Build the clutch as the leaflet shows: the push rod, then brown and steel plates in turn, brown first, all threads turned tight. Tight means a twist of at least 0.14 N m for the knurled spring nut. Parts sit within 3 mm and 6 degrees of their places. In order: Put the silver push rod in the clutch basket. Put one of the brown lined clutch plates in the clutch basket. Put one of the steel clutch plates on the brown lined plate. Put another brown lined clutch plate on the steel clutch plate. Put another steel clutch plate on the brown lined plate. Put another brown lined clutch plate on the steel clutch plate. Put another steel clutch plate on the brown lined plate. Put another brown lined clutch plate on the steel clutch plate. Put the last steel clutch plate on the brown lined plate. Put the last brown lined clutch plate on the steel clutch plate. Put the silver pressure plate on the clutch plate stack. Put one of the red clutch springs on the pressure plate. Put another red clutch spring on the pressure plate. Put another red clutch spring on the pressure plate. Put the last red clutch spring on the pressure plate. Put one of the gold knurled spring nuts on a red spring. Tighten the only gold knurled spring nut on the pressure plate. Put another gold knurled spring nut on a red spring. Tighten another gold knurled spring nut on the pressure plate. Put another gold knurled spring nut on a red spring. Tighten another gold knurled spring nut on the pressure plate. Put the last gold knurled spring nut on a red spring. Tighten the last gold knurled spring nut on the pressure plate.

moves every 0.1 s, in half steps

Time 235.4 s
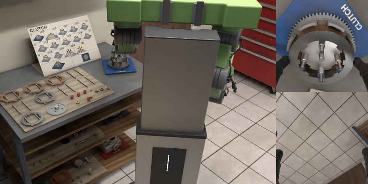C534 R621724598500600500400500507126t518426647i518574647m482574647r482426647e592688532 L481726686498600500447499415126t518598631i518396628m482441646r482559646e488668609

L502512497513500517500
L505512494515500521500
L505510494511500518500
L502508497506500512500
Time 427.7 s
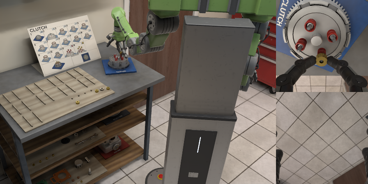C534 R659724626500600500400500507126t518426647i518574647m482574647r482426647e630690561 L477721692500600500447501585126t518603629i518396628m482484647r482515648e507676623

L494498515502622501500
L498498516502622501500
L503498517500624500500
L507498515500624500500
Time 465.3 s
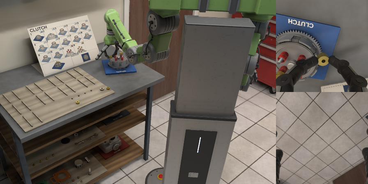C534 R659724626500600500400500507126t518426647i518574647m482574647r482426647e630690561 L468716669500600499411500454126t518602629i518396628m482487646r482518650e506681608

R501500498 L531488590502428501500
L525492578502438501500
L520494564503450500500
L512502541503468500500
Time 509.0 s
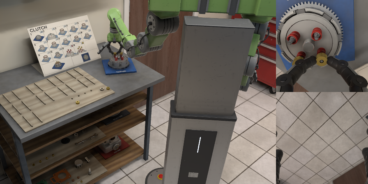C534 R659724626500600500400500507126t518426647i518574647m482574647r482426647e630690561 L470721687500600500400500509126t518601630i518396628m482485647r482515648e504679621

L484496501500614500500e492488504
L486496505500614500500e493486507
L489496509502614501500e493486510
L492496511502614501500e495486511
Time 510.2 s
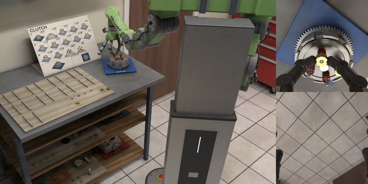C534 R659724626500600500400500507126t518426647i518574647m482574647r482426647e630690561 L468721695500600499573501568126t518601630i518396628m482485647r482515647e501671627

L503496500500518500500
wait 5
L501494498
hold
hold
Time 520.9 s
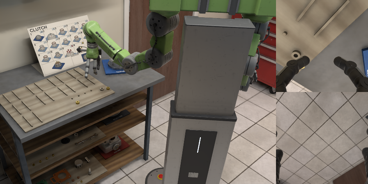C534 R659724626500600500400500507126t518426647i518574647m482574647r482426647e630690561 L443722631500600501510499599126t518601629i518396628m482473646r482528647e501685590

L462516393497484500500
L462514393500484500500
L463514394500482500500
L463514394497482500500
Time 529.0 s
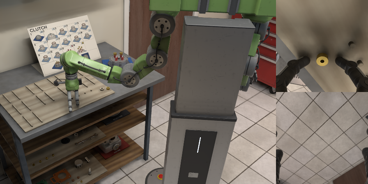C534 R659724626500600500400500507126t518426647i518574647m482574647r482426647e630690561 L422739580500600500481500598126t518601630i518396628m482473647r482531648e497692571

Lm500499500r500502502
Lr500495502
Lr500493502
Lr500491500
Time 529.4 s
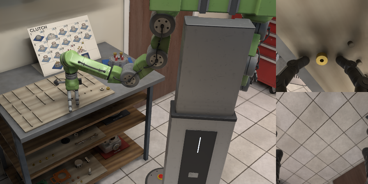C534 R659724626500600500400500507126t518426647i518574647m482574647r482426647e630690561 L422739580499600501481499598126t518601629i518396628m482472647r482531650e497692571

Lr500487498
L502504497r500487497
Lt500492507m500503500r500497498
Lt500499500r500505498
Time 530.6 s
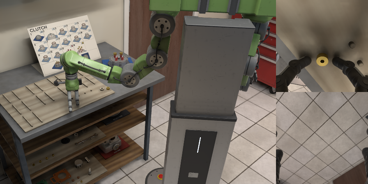C534 R659724626500600500400500507126t518426647i518574647m482574647r482426647e630690561 L422740580500600500481500598126t518599631i518396628m482475647r482525647e497692571

hold
Lt500500501
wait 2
L502500501t500503498
Lt500503497
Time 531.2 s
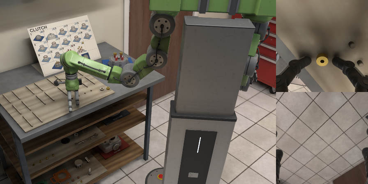C534 R659724626500600500400500507126t518426647i518574647m482574647r482426647e630690561 L422740580500600500481500598126t518599632i518396628m482475647r482525647e497692571

hold
hold
Lm500500499
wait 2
L502500501
Lm500500501
hold
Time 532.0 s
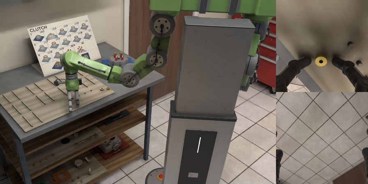C534 R659724626500600500400500507126t518426647i518574647m482574647r482426647e630690561 L422740580500600500481500598126t518602629i518396628m482475646r482524647e497692571

hold
L501498498
Lt500500501
hold
Lt500499500
Lt500500499m500500499
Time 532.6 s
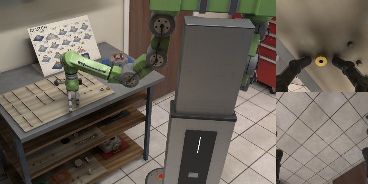C534 R659724626500600500400500507126t518426647i518574647m482574647r482426647e630690561 L422740580500600500481500598126t518602630i518396628m482476647r482524647e497692571

Lt500500499
Lt500498501m500506500r500492501
Lm500507501r500493501
Lt500499501r500493501
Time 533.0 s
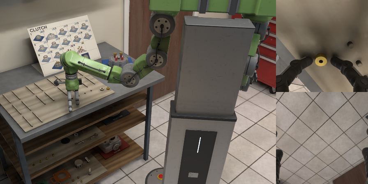C534 R659724626500600500400500507126t518426647i518574647m482574647r482426647e630690561 L422740580500600500481500598126t518600630i518396628m482479647r482521648e497692571

Lt500499501m500508500r500492500
Lr500492500
Lt500500501r500493499
Lm500506499r500494499
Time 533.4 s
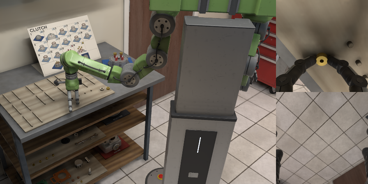C534 R659724626500600500400500507126t518426647i518574647m482574647r482426647e630690561 L422739580500600500481500598126t518599631i518396628m482484648r482516648e497692571

Lt500501500m500509498
Lt500503497m500511496
Lm500513495
Lm500513495
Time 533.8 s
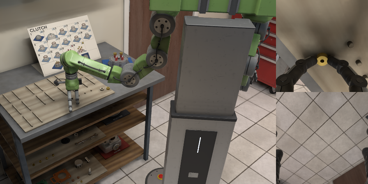C534 R659724626500600500400500507126t518426647i518574647m482574647r482426647e630690561 L422739580500600500481500598126t518602629i518396628m482486647r482516649e497692571

Lm500513495
hold
L501498498
L500482500
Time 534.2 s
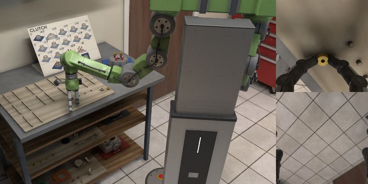C534 R659724626500600500400500507126t518426647i518574647m482574647r482426647e630690561 L422739580500600500481500598126t518603628i518396628m482487647r482518649e497692571

L502464501
L506456509500498500500m500498501
L515460521500494500500m500497501
L530468547500488500500m500496501
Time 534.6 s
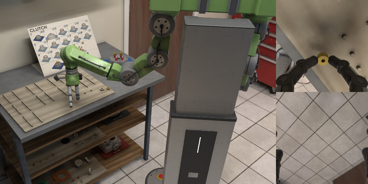C534 R659724626500600500400500507126t518426647i518574647m482574647r482426647e630690561 L423732582499600500479500598126t518603628i518396628m482485648r482517649e497690572

L544478572500480500500m500500499
L556484590500476500500m500504498
L558484597501476498500m500507497r500495499
L559482600501476498500
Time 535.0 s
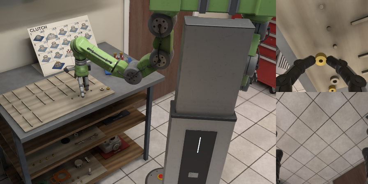C534 R659724626500600500400500507126t518426647i518574647m482574647r482426647e630690561 L432728597499600500466500594126t518603628i518396628m482483648r482514648e503691576

L560482598501474498500
L560480598501474498500
L558480597501474498500
L558480597501474498500
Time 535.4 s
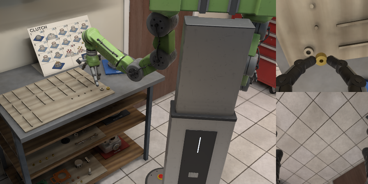C534 R659724626500600500400500507126t518426647i518574647m482574647r482426647e630690561 L444725617499600500450500587126t518603628i518396628m482484647r482515649e507690582

L558480597501474498500
L558478597501476498500
L557478598501476498500
L557480598503476500500
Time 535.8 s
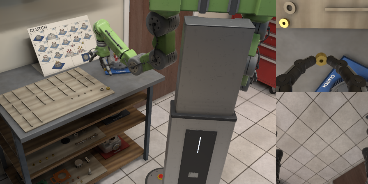C534 R659724626500600500400500507126t518426647i518574647m482574647r482426647e630690561 L456721637500600499435501576126t518603628i518396628m482484647r482515649e508685590

L558480597503474500500
L558480597503474500500
L558482597503476500500
L557484596501478498500
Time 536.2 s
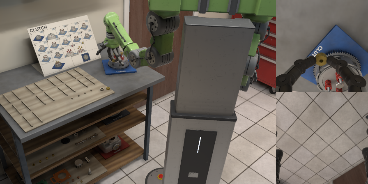C534 R659724626500600500400500507126t518426647i518574647m482574647r482426647e630690561 L468717658500600499422500563126t518603628i518396628m482484647r482515649e509682601

L553486590501480498500
L546488580503488500500
L537492564
L525500540
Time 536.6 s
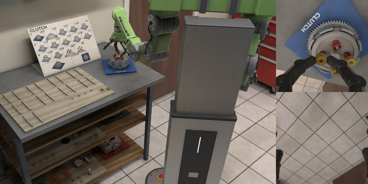C534 R659725626500600500400500507126t518426647i518574647m482574647r482426647e630690561 L479715678500600499416500554126t518603628i518396628m482484647r482515649e510679613

L514506522
hold
hold
L500498497
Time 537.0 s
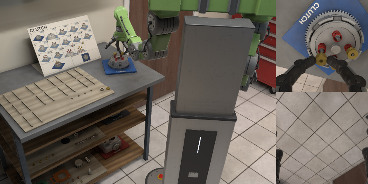C534 R659724626500600500400500507126t518426647i518574647m482574647r482426647e630690561 L480716681500600500416500554126t518603628i518396628m482484647r482515649e510680615

hold
L501500498
L502506497500500503500
L501514496502500507500
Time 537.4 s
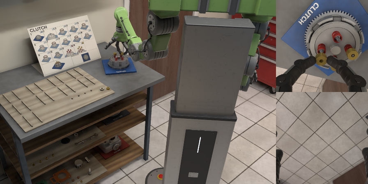C534 R659724626500600500400500507126t518426647i518574647m482574647r482426647e630690561 L480717681499600500416499554126t518603628i518396628m482484647r482515649e510681614

L501516496
L501514498
L501508498
hold
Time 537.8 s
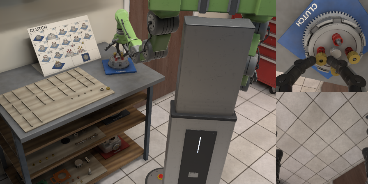C534 R659724626500600500400500507126t518426647i518574647m482574647r482426647e630690561 L480720681497600501416497554126t518603628i518396628m482484647r482515649e511683613

hold
L497500500498530496500
L494500505496564495500
L491500509498592496500t500500501
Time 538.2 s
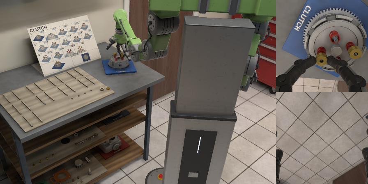C534 R659724626500600500400500507126t518426647i518574647m482574647r482426647e630690561 L479720681500600500435500576126t518603628i518396628m482484647r482515649e510682614

L492500511498606499500
L495500514500614500500
L499500514502614501500
L502500514502614501500
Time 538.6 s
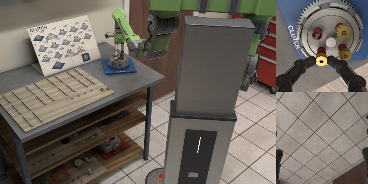C534 R659724626500600500400500507126t518426647i518574647m482574647r482426647e630690561 L478720684500600500499500600126t518603629i518396628m482484647r482515649e509678616

L505498514500614500500
L508498513500614500500
L512500511502614501500
L514500508502614501500
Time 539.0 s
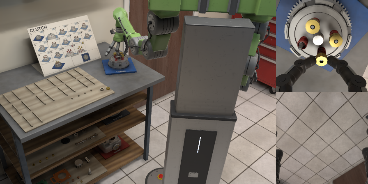C534 R659724626500600500400500507126t518426647i518574647m482574647r482426647e630690561 L480720688500600500572500570126t518603629i518396628m482484647r482515649e509674618

L515498506502612501500
L515500503500600500500
L513500499500582500500
L508498499500550500500
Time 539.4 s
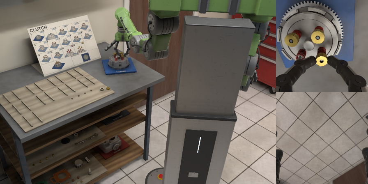C534 R659724626500600500400500507126t518426647i518574647m482574647r482426647e630690561 L483720689500600500600500501126t518603629i518396628m482484647r482515649e511671618

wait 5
L500500497
hold
hold
Lm500492500r500509500
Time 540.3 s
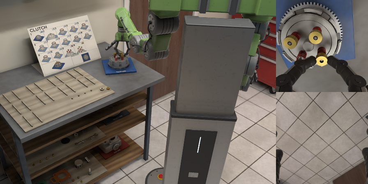C534 R659724626500600500400500507126t518426647i518574647m482574647r482426647e630690561 L483720689500600500600500498126t518603629i518396628m482484647r482515649e511671618

Lm500494499r500507500
Lr500506499
Lm500492500r500507499
Lr500506499
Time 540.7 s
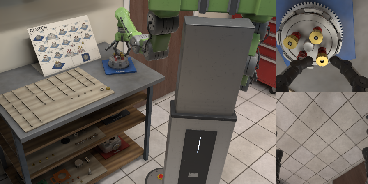C534 R659724626500600500400500507126t518426647i518574647m482574647r482426647e630690561 L483720689500600500600500498126t518603629i518396628m482478646r482522648e511671618

Lr500505499
Lr500503499
hold
L500498497
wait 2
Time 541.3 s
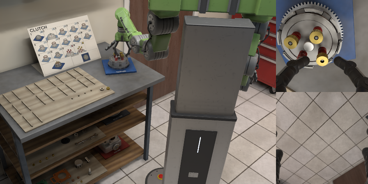C534 R659724626500600500400500507126t518426647i518574647m482574647r482426647e630690561 L483720689500600500600500498126t518603629i518396628m482473646r482528647e511671618

hold
L500488497500488500500
L497480498500472500500t500499500
L494484498500460500500
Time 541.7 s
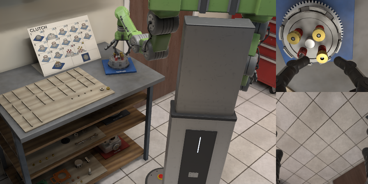C534 R659724626500600500400500507126t518426647i518574647m482574647r482426647e630690561 L482718689500600500599500510126t518602629i518396628m482473646r482528647e511671618

L492494497500452500500t500499500
L490498493500426500500t500499501
L487496491502400501500
L487498488500386500500
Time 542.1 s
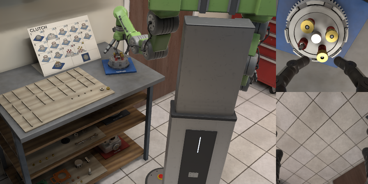C534 R659724626500600500400500507126t518426647i518574647m482574647r482426647e630690561 L480718688500600500578500563126t518601630i518396628m482473646r482528647e510672618

L489498485500384500500t500500499
L493498483500384500500
L496498482500384500500t500500499
L500500480500384500500t500498501
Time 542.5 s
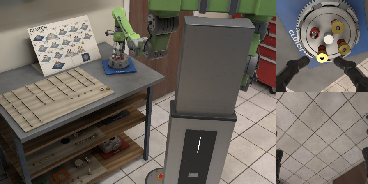C534 R659724626500600500400500507126t518426647i518574647m482574647r482426647e630690561 L478718684500600500506500600126t518601629i518396628m482473646r482528647e509676617

L502500480500384500500
L507500480500384500500
L509498484500384500500
L512498487498384499500
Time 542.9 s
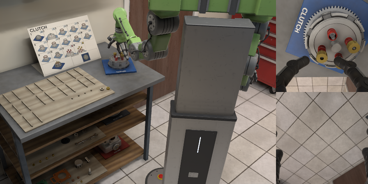C534 R659724626500600500400500507126t518426647i518574647m482574647r482426647e630690561 L479718681500600501438499579126t518599631i518396628m482473646r482528647e510680614

L514498488498384499500
L517498490500384500500
L519498494500384500500
L518498499498384499500
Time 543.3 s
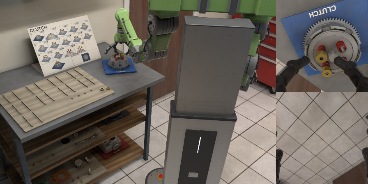C534 R659724626500600500400500507126t518426647i518574647m482574647r482426647e630690561 L483718680500600501400500497126t518599631i518396628m482473646r482528647e511683613

L518498503498384499500
L516500505500384500500
L515500506500384500500
L513498509500384500500
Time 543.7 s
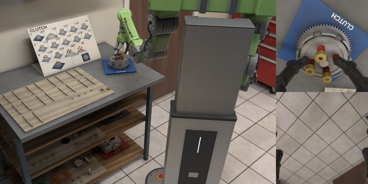C534 R659724626500600500400500507126t518426647i518574647m482574647r482426647e630690561 L486718681500600500435500424126t518599631i518396628m482472646r482528647e512684614

L511496513500384500500
L507498515500384500500
L503498517501384498500
L500498517503384500500
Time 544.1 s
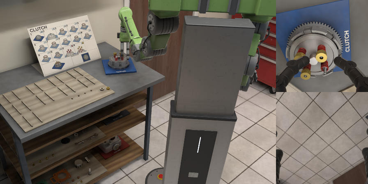C534 R659724626500600500400500507126t518426647i518574647m482574647r482426647e630690561 L487718684500600499501499400126t518599631i518396628m482472646r482528647e512683617

L497498515502382501500
L492496511500384500500
L490496510500386500500
L490500507502398501500
